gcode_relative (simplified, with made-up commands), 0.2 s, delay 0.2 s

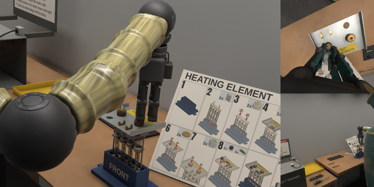R 746 -359 216, 0 0 -100, 48 88 0, 16. Camera 169 -1254 646, 49 80 -34, 86 -50 9

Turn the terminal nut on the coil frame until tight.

G91 G1 X0.2 Y1.7 Z0.5 A0.1 B-0.2 C4.8 S16.2
